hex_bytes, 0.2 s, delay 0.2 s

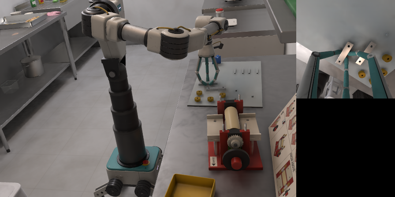R 201 706 1449, 0 100 0, -15 0 -99, 21, tips 0 -23 200, 10 9 198, -10 9 198. Base. Camera 727, -6 46 89, 99 13 0

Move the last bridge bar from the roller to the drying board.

800800800800800800D758007E180181680B8017F1811803800800800
